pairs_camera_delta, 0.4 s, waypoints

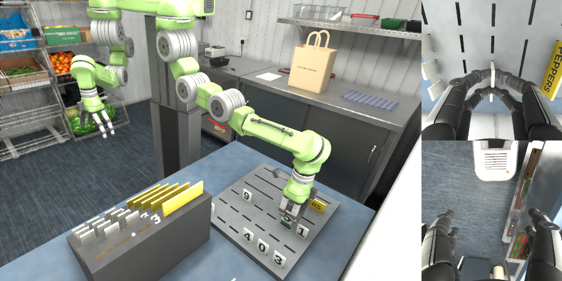R -475 -48 1037, -4 85 52, 83 32 -46, 126, tips 18 -74 147, 18 74 147, -18 74 147, -18 -74 147. L 255 235 782, -3 86 52, 70 -35 62, 0, tips 18 10 145, 18 -6 145, -18 -5 146, -18 5 146. Base. Camera 678, 4 -85 -52

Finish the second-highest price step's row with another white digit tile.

R: position x=+0 y=+0 z=+0 | L: position x=-45 y=-57 z=-141 rotation rx=+0.4 ry=+14.1 rz=+4.5 grip=-1 thumb thumb_x=+0 thumb_y=-16 thumb_z=-8 index index_x=+0 index_y=+22 index_z=-12 middle middle_x=+0 middle_y=+26 middle_z=-16 ring ring_x=+0 ring_y=-26 ring_z=-15 | base forward=+0 left=+0 turn_left=+0.0
